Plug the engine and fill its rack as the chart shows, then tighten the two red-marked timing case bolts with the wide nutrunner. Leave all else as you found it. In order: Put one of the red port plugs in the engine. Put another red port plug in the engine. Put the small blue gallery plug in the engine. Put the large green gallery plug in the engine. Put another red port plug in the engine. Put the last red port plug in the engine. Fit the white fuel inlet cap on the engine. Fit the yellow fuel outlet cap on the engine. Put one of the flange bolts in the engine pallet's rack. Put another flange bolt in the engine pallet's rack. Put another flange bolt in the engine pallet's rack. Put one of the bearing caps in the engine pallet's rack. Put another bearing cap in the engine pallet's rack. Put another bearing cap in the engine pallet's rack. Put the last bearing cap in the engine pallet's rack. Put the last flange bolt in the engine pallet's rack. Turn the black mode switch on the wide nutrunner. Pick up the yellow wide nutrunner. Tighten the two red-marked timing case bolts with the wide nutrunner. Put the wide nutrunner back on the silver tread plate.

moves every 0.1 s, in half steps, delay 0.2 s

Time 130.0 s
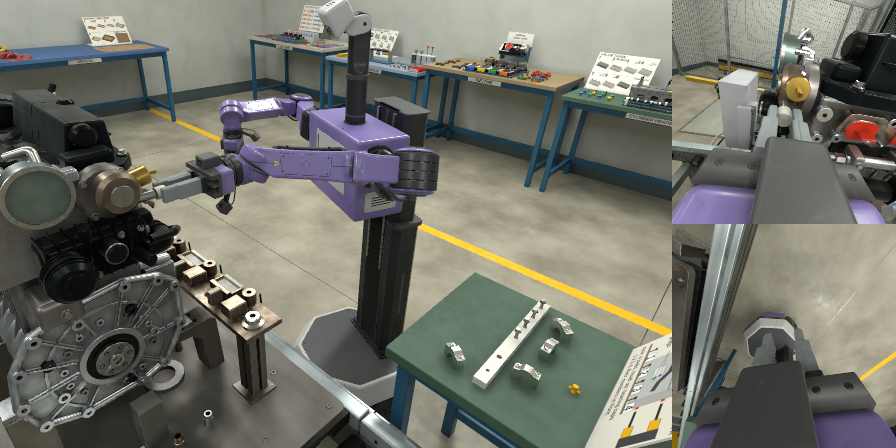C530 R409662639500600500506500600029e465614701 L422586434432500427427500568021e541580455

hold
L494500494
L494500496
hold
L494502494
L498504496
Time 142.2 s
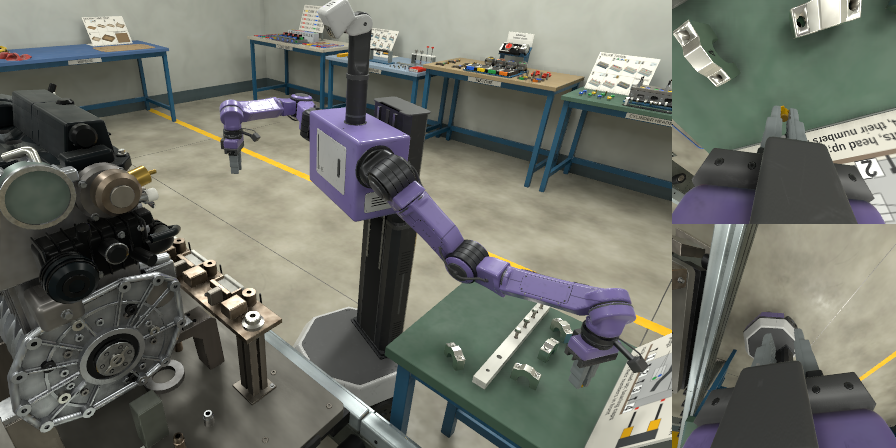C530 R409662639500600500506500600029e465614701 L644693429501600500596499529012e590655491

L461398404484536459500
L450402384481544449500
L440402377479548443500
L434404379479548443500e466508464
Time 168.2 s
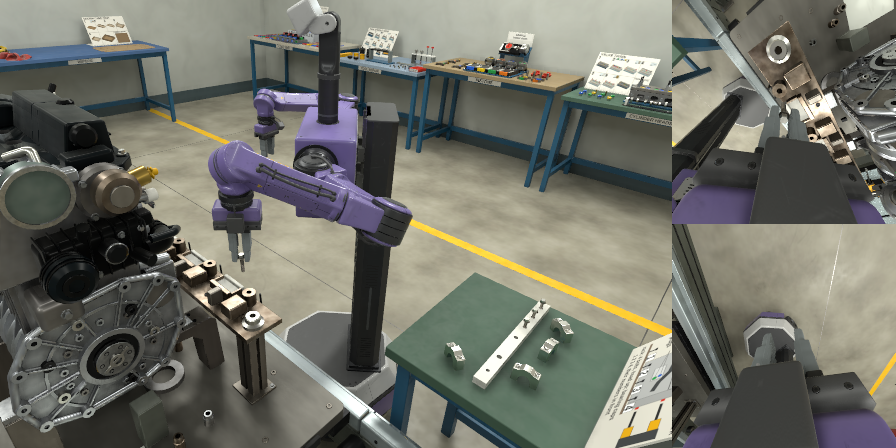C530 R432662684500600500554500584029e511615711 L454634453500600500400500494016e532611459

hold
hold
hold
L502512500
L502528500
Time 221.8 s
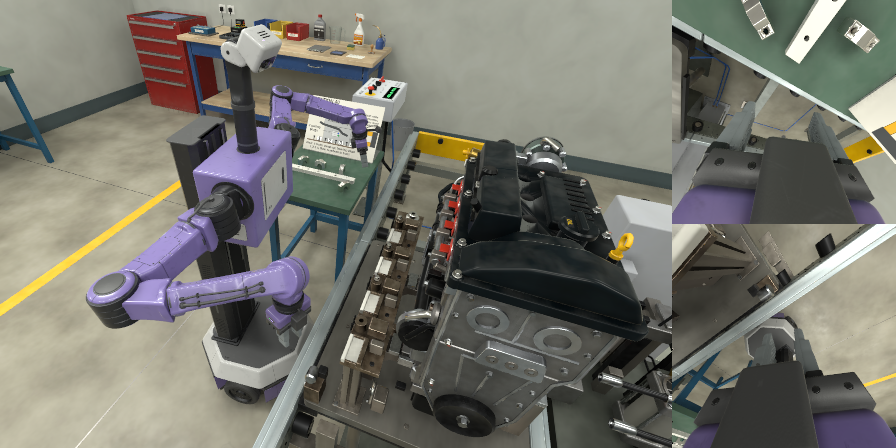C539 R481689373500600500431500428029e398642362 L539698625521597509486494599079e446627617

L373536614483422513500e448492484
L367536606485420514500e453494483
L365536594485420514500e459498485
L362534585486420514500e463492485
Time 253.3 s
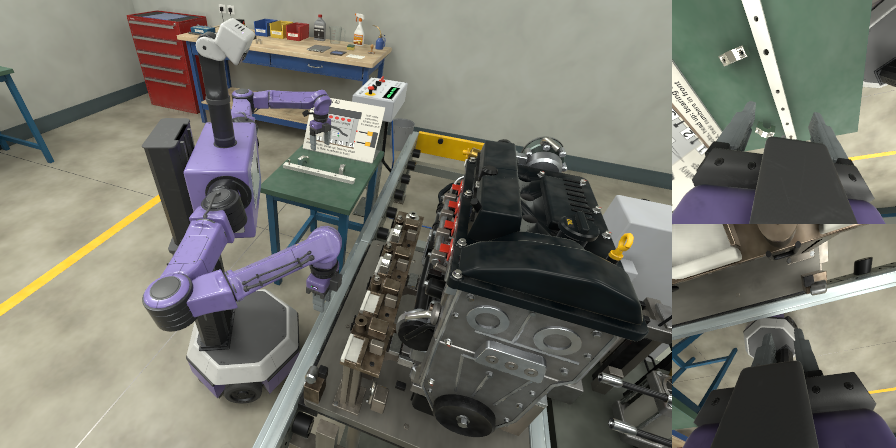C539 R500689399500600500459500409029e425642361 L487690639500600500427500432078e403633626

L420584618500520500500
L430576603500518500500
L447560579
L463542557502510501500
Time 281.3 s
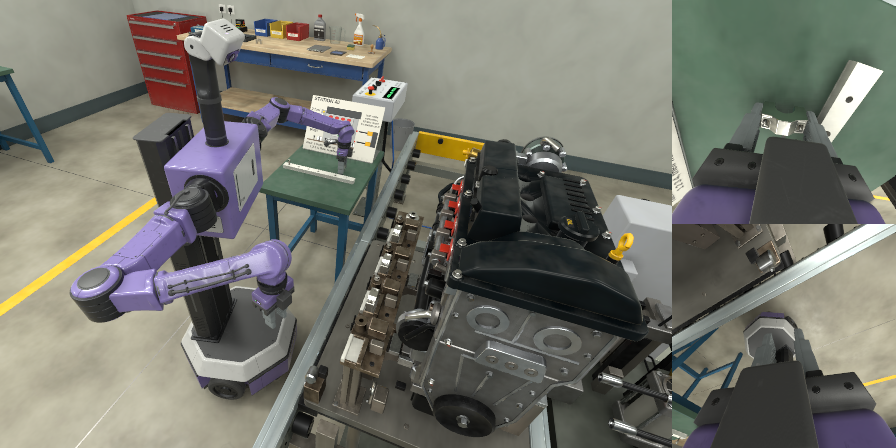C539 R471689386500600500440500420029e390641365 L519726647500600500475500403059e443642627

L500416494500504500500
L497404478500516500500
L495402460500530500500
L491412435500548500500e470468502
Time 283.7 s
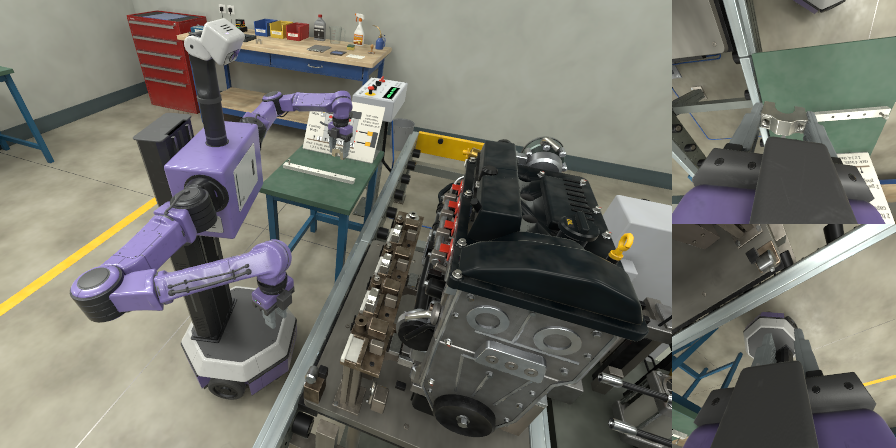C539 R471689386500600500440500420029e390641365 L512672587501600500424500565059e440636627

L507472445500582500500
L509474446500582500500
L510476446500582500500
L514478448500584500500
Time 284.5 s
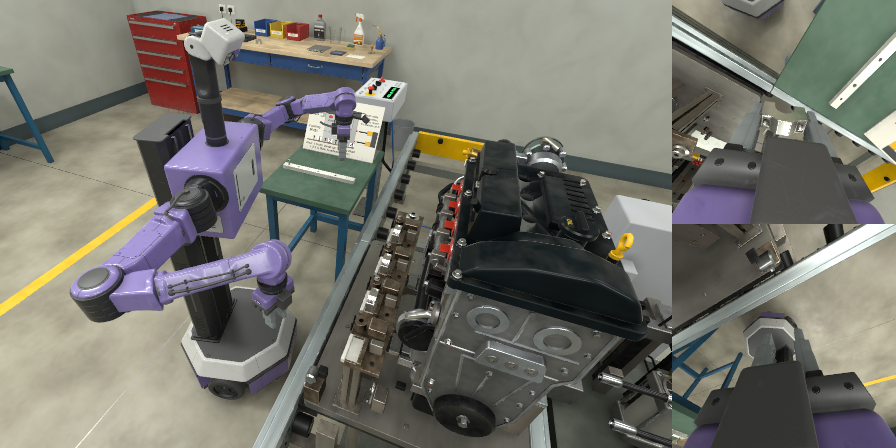C539 R471689386500600500440500420029e390641365 L515663569500600500509500600059e458639622

L527488446498582499500
L529490447498580499500
L528492451500574500500
L523492459500562500500
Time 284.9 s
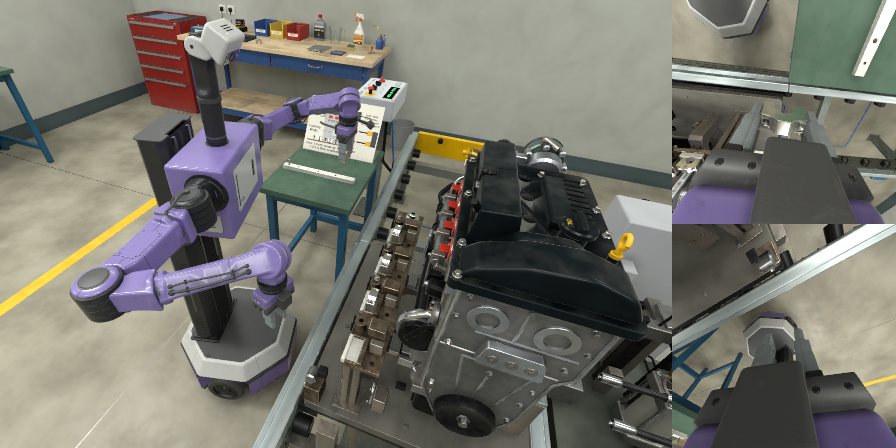C539 R471689386500600500440500420029e390641365 L519661561500600500552500586059e466637617

L517494470500546500500
L510496482500528500500
L505498491
hold
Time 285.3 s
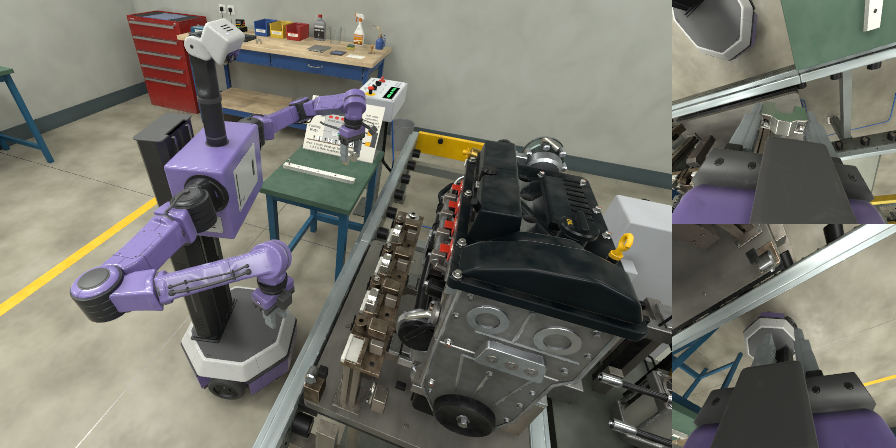C539 R471689386500600500440500420029e390641365 L522660555500600500577500564059e471635614

hold
hold
hold
B501500495
B502500487
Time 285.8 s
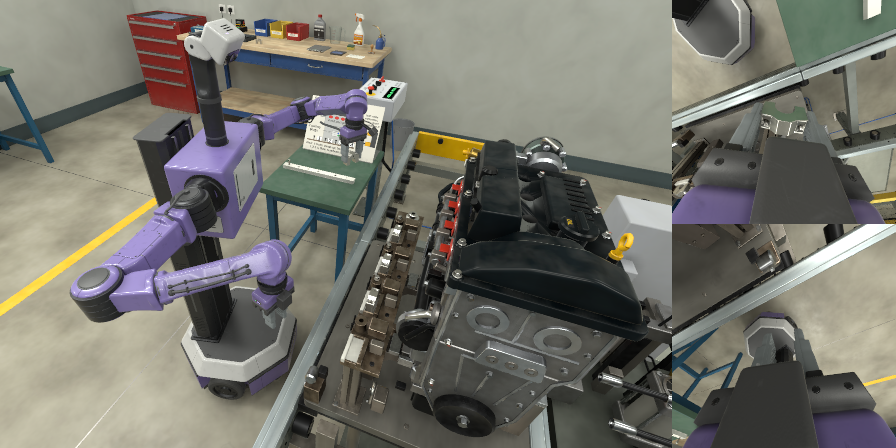C539 R471689386500600500440500420029e390641365 L523660554500600500579500561059e472635613

B504500475
B506500465
R499500497 L501500496 B509500456
B510500447
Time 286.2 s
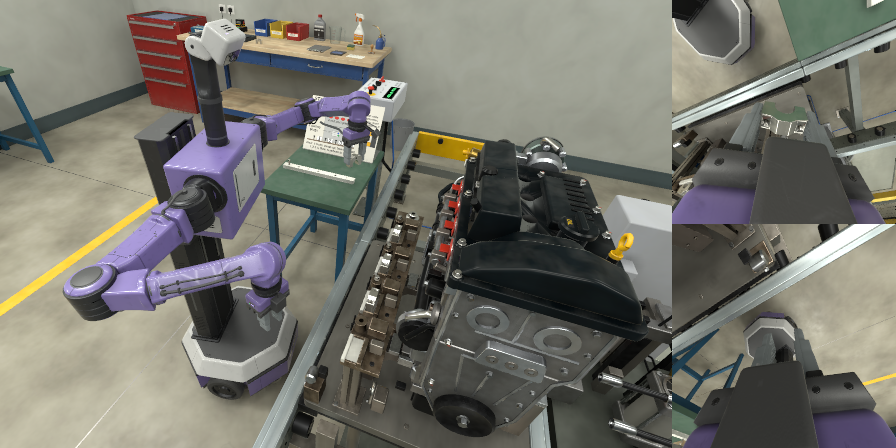C539 R465689382500600500436500423029e383641366 L528660547500600500582500557059e480635609

R498500499 B511499439
B512499432
R496500499 L499498497 B514499427
L499498497 B515499422
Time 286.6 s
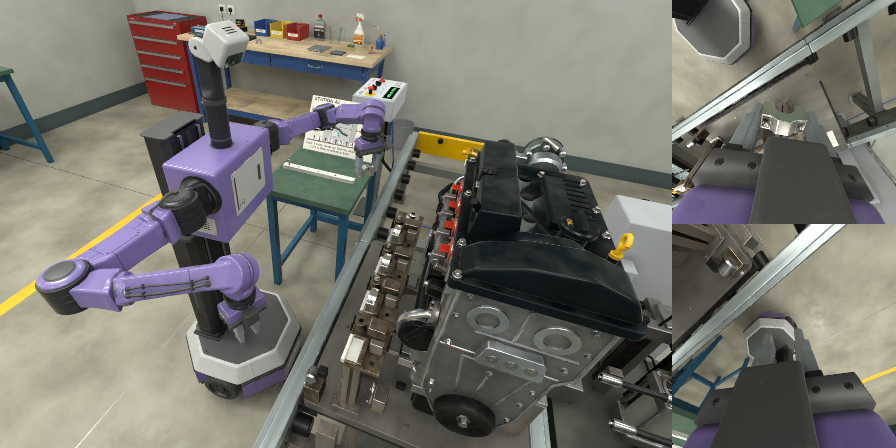C539 R450689372500600500424500435029e366641370 L539660524499600500591501542059e502635593

L501498498500502500500 B515499418
B515499415
L498498499 B516499414
B516499413
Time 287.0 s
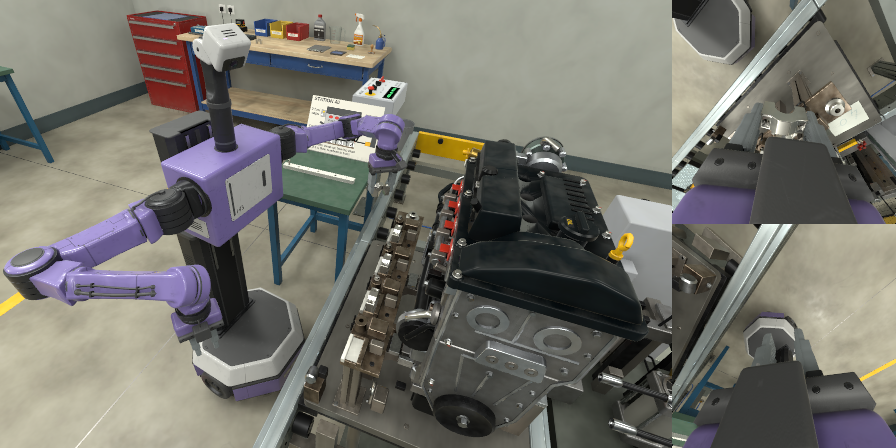C539 R426689363500600500411500454029e344641381 L547660491499600500598501520059e528635567

B516499414
B515499417
B515499421
B514499426
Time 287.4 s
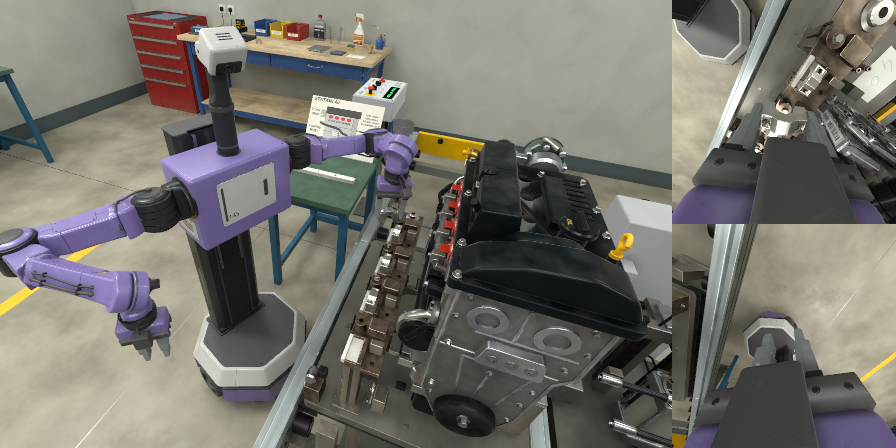C539 R403689360500600500403500474029e328641392 L548660459499600500600501498059e543635542

B513499432
B511499440
L499498502498500499500 B510499449
B508499458
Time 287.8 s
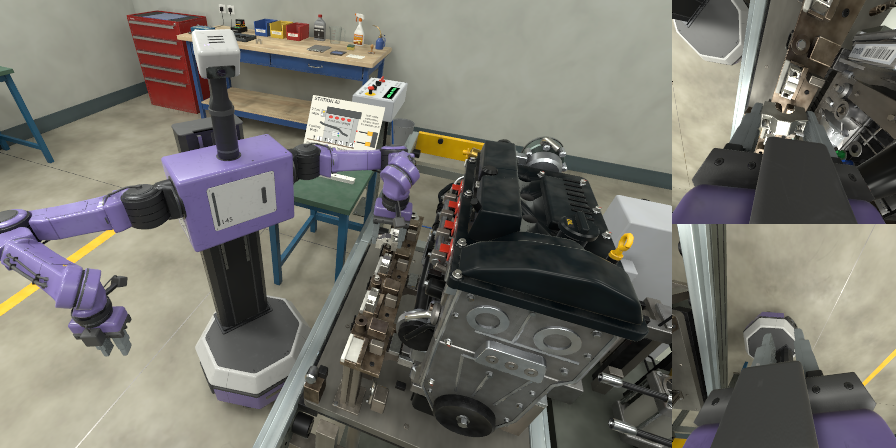C539 R378689362500600500400500496029e311641413 L542660426500600500597501476059e557635503

R502500501 L501498503 B506500467
L501500503 B504500477
L501500504500498500500 B503500487
R503500499 L502500505
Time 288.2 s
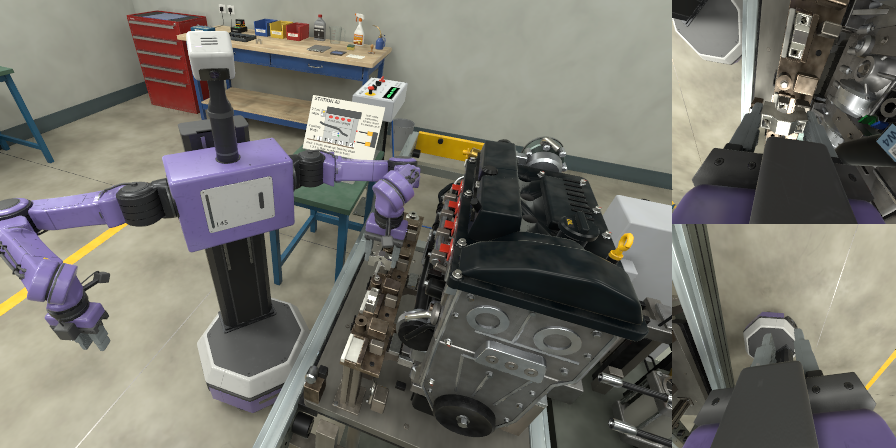C539 R367689365500600500400500507029e306641422 L537660412500600500594500466059e559635487

hold
hold
hold
hold
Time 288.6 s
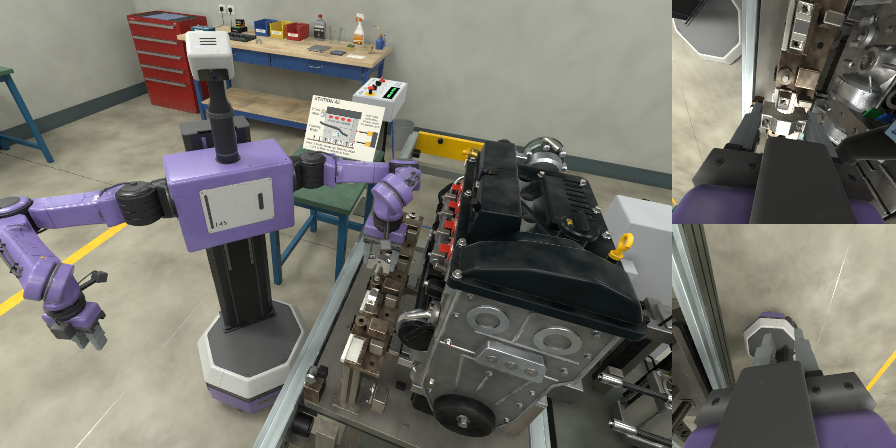C539 R366689365500600500400500508029e305641423 L536660411500600500594500466059e559635486

hold
L498500493500506500500
L495500485500516500500
L489500471500532500500
L482502455500546500500
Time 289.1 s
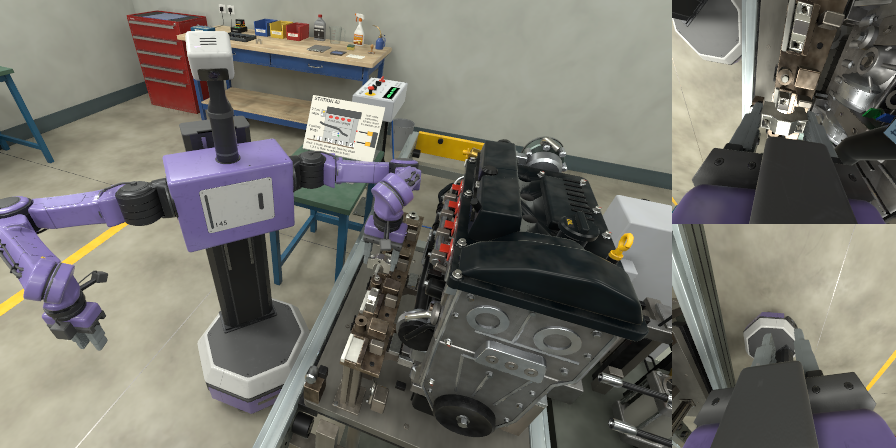C539 R367689365500600500400500507029e305641422 L536660410500600500593500464059e559635486

L477504439500560500500
L475504427498572499500
L473506420498578499500
L472508418498582499500
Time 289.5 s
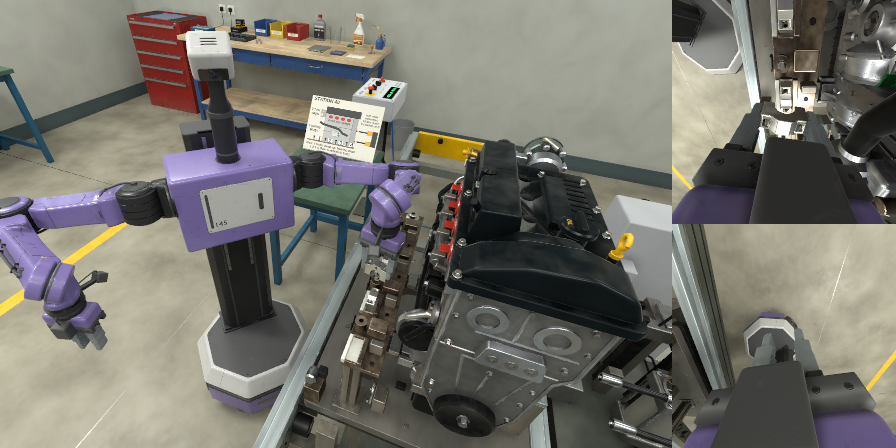C539 R367689365500600500400500507029e305641422 L533661402500600500579501439059e558633478

L472510418500582500500
L472512418500582500500e470488428
L472512418498582499500e468492429
L470514417497584501500e464494428
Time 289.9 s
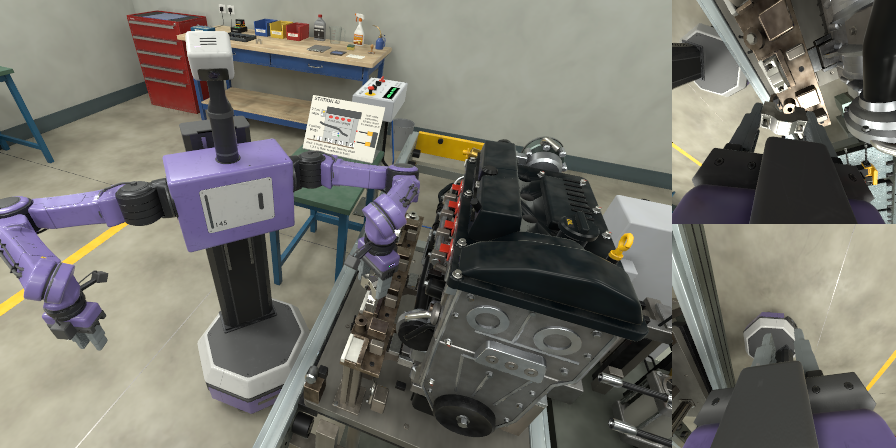C539 R367689365500600500400500507029e305641422 L529662389500600501545501411059e554630466

L470514417497584501500e461492431
L471516420498582499500e457492430
L473516425498576499500
L476514434498568499500
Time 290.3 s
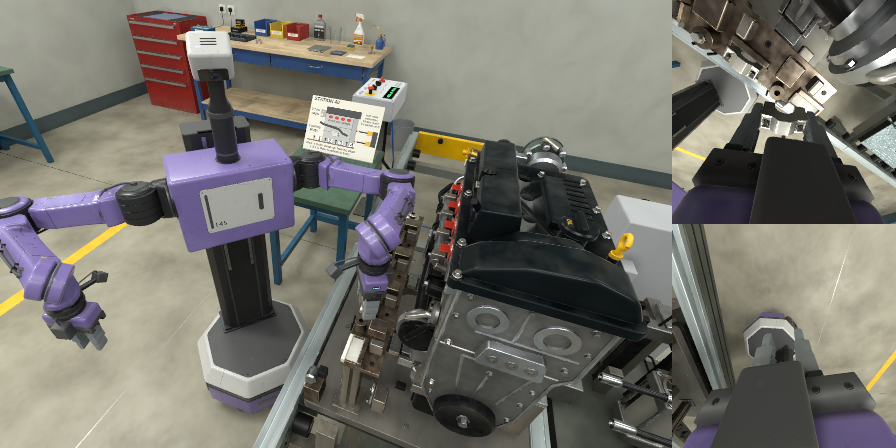C539 R367689365500600500400500507029e305641422 L525664378499600501507501400059e550629457

L482512449498554499500
L487508464498538499500
L493504478500522500500
hold
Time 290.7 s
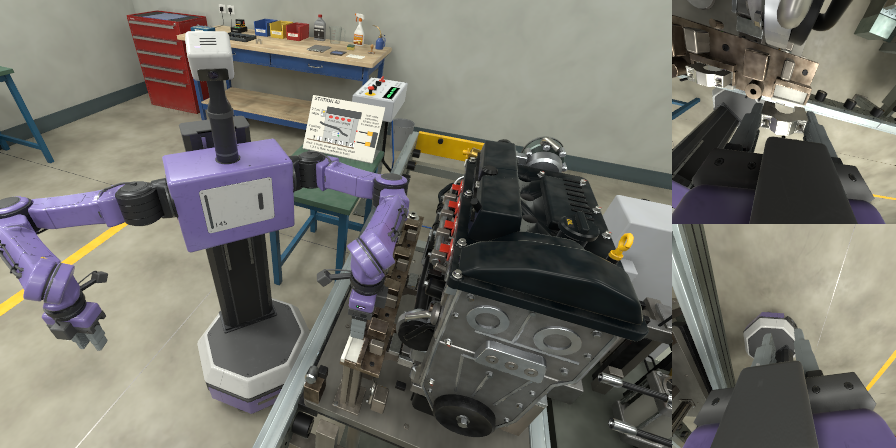C539 R366689365500600500400500507029e305641422 L521667368500600500469500405059e542628447

hold
hold
L500500500
hold
L500502500
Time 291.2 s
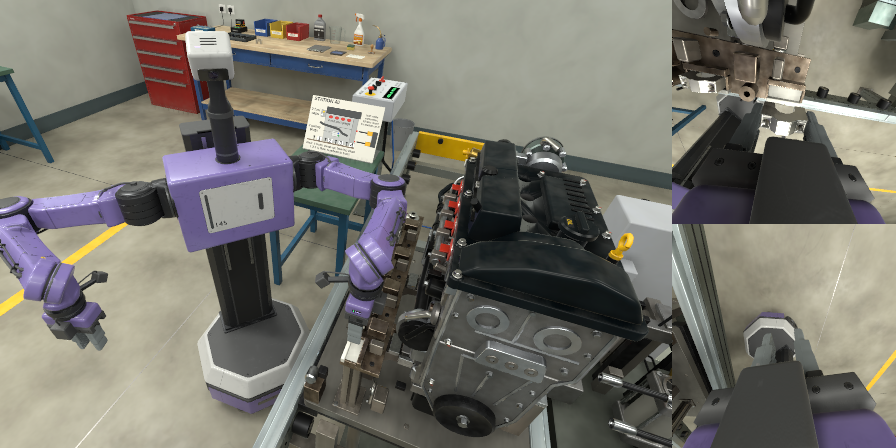C539 R367689365500600500400500507029e305641422 L521667366500600501465500406059e541628446

L500516500
L500534500
L500558500
L500574500
L497576501
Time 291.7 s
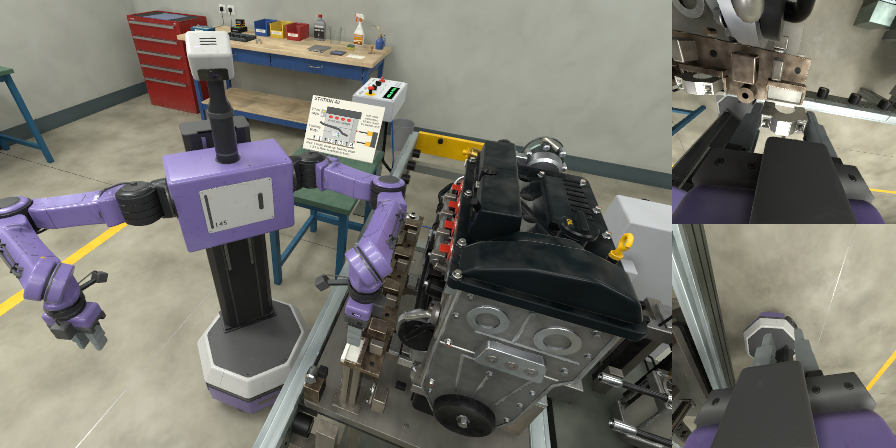C539 R366689365500600500400500507029e305641422 L521671366500600501465501406059e542630446

L497566501
L499548502
L500532500
hold
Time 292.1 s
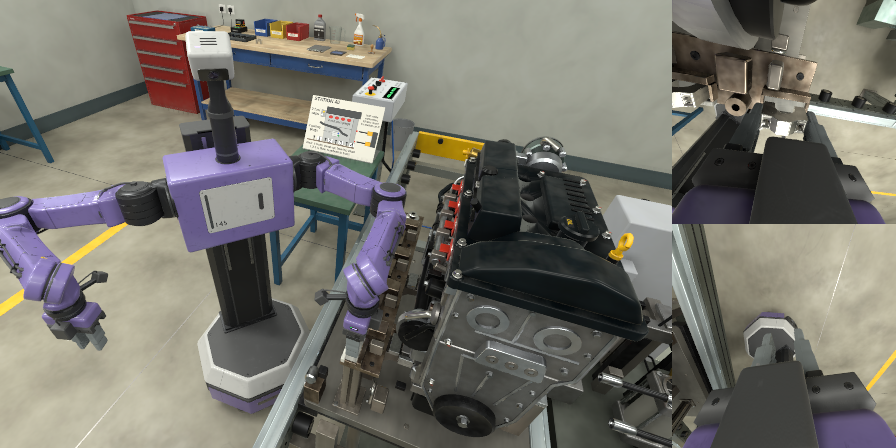C539 R367689365500600500400500507029e305641422 L521682366500600501465501406059e542635446

hold
hold
hold
L499500502
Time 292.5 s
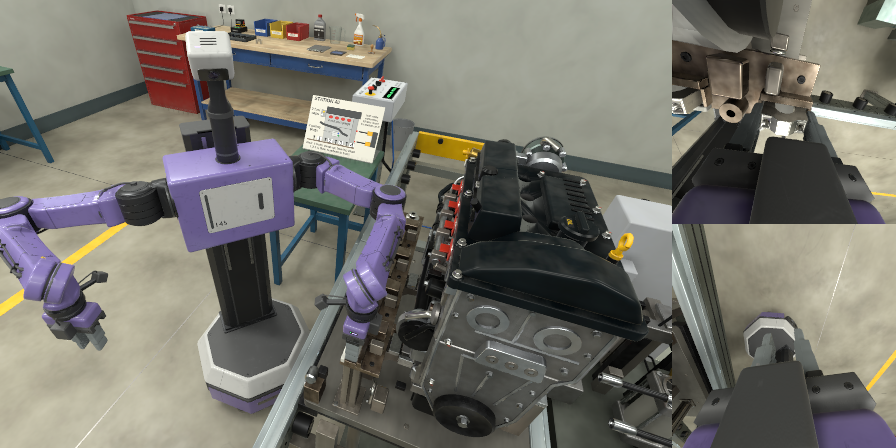C539 R366689365500600500400500507029e305641422 L521685366500600501465500406059e543637446

L499502502
hold
L500504500
hold
L500502500500500500511
hold
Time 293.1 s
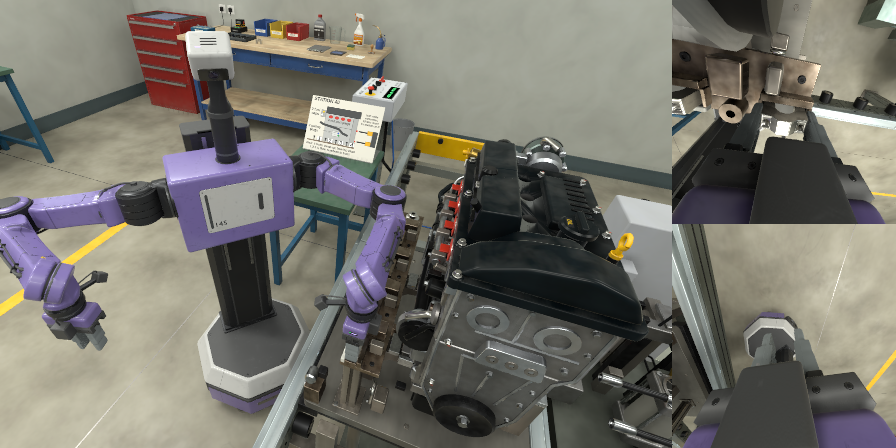C539 R367689365500600500400500507029e305641422 L521685366500600501465500406059e543637446

hold
hold
L502498501
L502490501
L502478501
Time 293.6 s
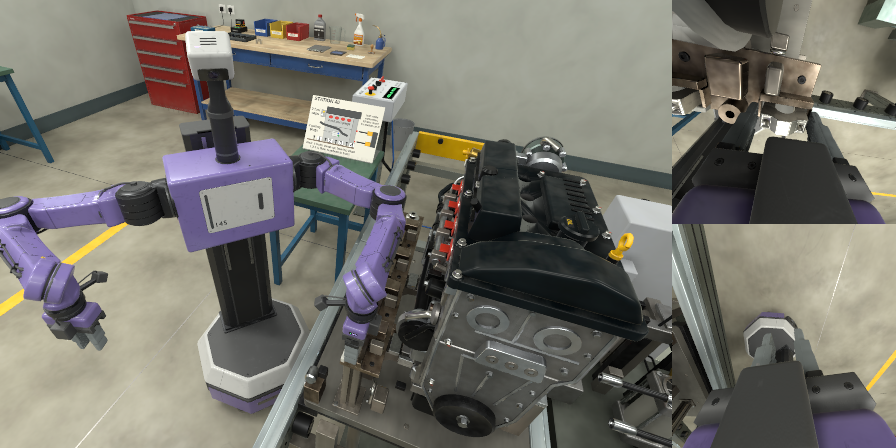C539 R367689365500600500400500507029e305641422 L521685366500600501465500406070e543637446

L500456500
L501438504
L509428518500492500500
L518428538502480501500e519472526
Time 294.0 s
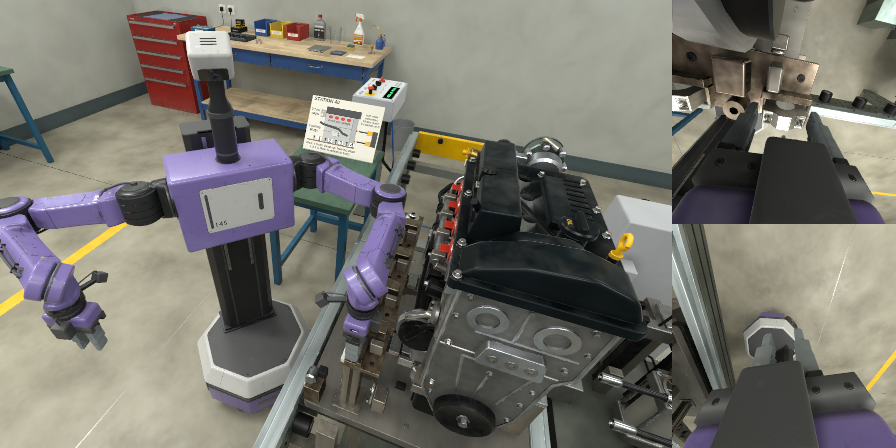C539 R367689365500600500400500507029e305641422 L521681366500600501465500406070e543636446

L537440570504462501500
L551452601506446500500
L560464623508434501500
L563470635510428501495
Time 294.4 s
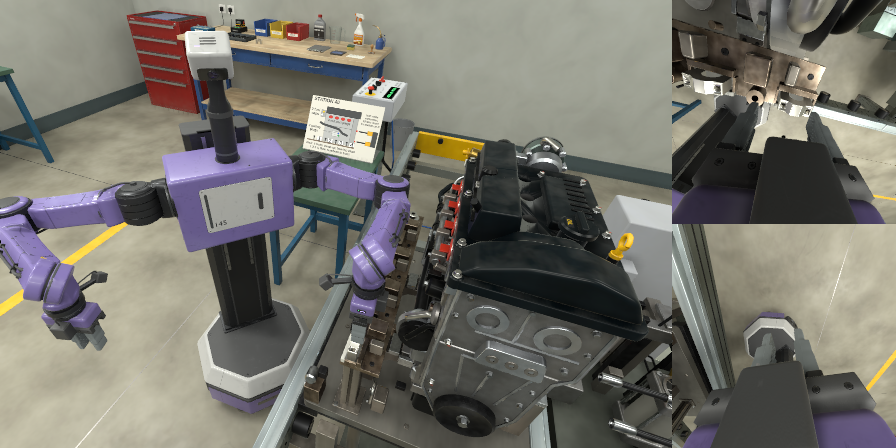C539 R366689365500600500400500507029e305641422 L525670375500600502480501402070e547630453

L560476638510424501500
L554480636510422501481
L547484631512422502500
L542486627512422502488
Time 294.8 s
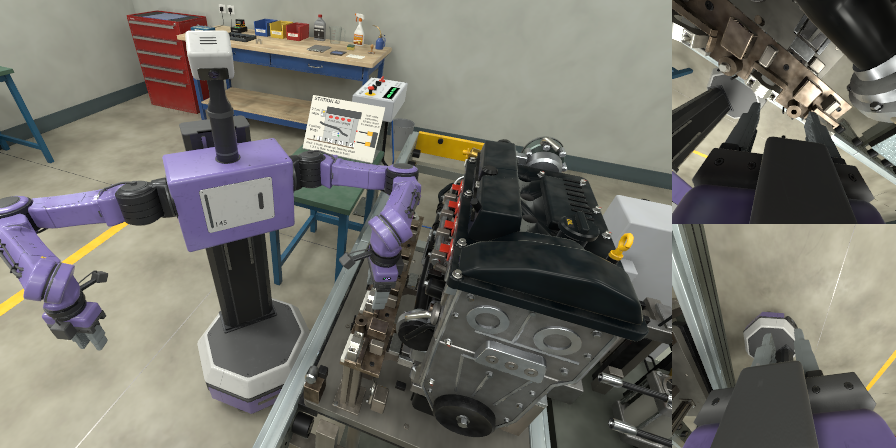C539 R367689365500600500400500507029e305641422 L535666395498600505520505402046e556630472

L538490621512422502500e517518608
L533492618513422500500
L528496612513422500500
L527498605511422500500
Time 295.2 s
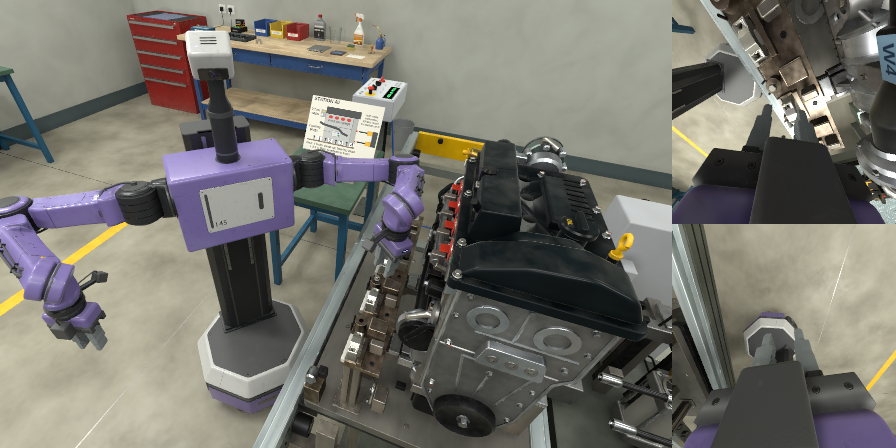C539 R366689365500600500400500507029e305641422 L541664415494599508558511419034e559633489

L523502597510424501500
L520506588510428501500
L515506571508440501500
L511504553506456500500
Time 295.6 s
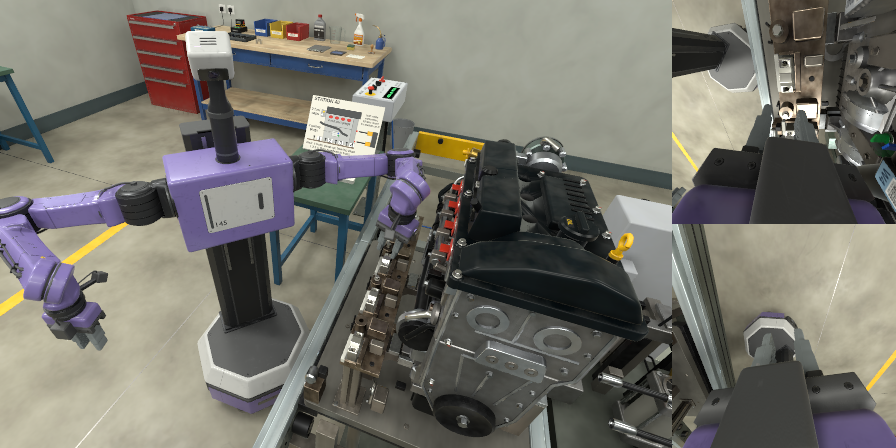C539 R367689365500600500400500507029e305641422 L545664430489599510585514450034e559635504

L506502530504474499500
hold
hold
hold
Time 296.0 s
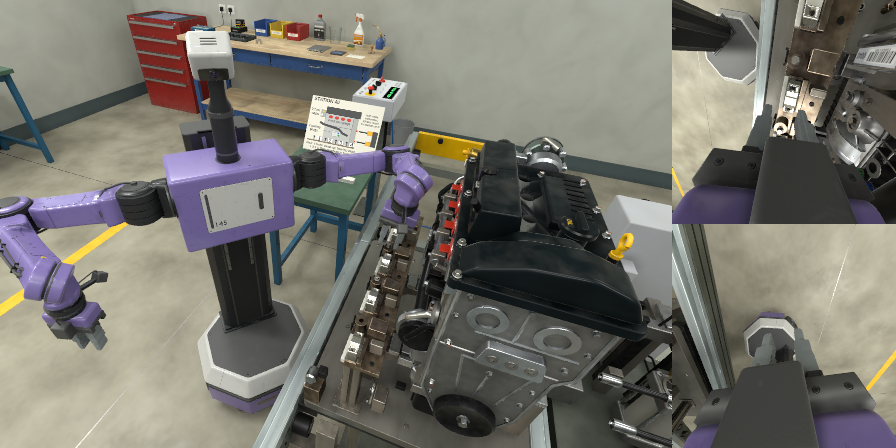C539 R367689365500600500400500507029e305641422 L546664437487599510593515467034e557635511

hold
B500500501
B499500507
B498500516
L501500503 B497500526
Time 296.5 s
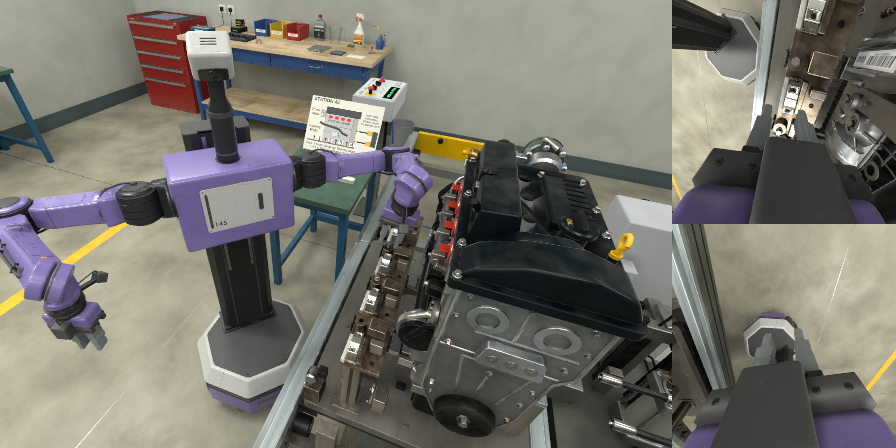C539 R367689365500600500400500507029e306641422 L546664438487599510594515469034e557635512

R502498501 B497500534
B496500542
R503500499 L501500503 B494500549
B493500557
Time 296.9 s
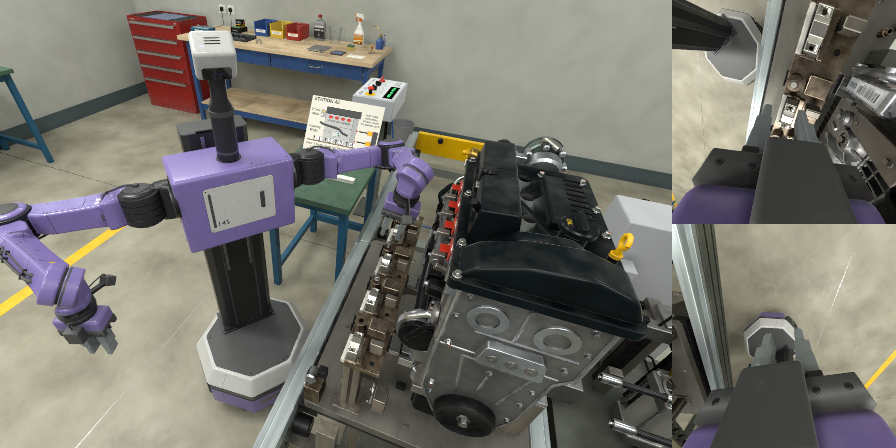C539 R377689361500600500400500498029e311641412 L549664450486599509596515477034e553635525

B493500563
B493500569
B492499574
R502500501 L499500502500498500500 B491499579
